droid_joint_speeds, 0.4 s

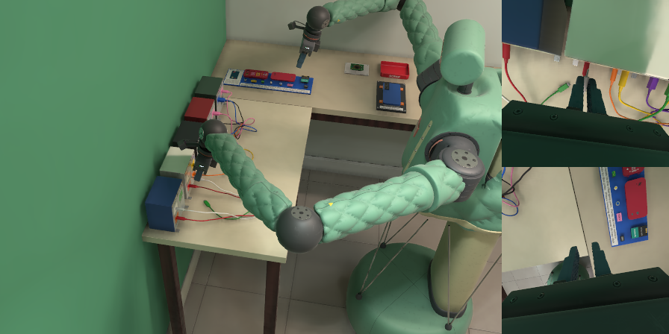R joints 129 81 -116 131 -90 85 -130, 590 -422 201, 26 0 -96, -2 -100 0, 23. L joints 98 41 -100 99 -99 75 -122, 871 176 90, 29 -1 -96, -2 -100 0, 8. Torso joints 539. Base. Camera 492 1458 1366, 11 -72 -68, -99 -16 1

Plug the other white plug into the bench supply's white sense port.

[0.00, 0.00, 0.00, 0.00, 0.00, 0.00, 0.00, 0.79, -0.01, -0.05, 0.03, -0.13, 0.19, 0.10, -0.12, 1.00, 0.000, 0.000, 0.000, 0.000]
